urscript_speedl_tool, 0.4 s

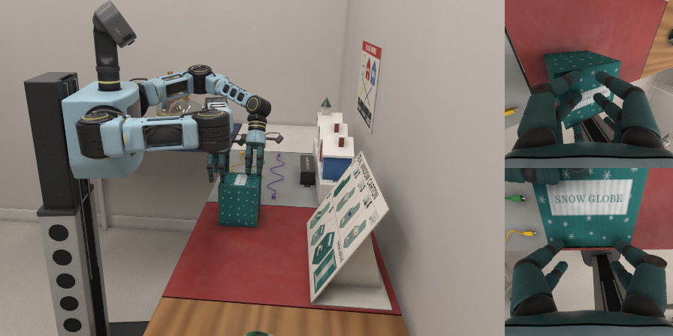R -100 508 1325, 3 100 0, -10 0 -99, 68, tips 19 -42 131, 19 42 131, -19 42 131, -19 -42 131. L 14 500 1337, -6 87 -49, -8 -50 -86, 19, tips 19 17 131, 19 -19 132, -19 -18 132, -19 15 131. Base. Camera 1466, 1 34 94, 100 -2 0

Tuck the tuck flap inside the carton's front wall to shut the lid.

speedl(in_tool([-0.035, 0.053, -0.135, 0.00, 0.00, 0.00]), a=5) # right
rq_move(100) # right
set_thumb([0.000, 0.000, 0.000]) # right
set_index([0.000, 0.000, 0.000]) # right
set_middle([0.000, 0.000, 0.000]) # right
set_ring([0.000, 0.000, 0.000]) # right
speedl(in_tool([-0.019, -0.038, -0.186, 0.00, 0.00, 0.00]), a=5) # left
rq_move(133) # left
set_thumb([0.000, 0.013, 0.000]) # left
set_index([0.000, 0.016, -0.001]) # left
set_middle([0.000, 0.001, -0.001]) # left
set_ring([0.000, 0.014, 0.000]) # left
set_base([0.000, 0.000, 0.000])
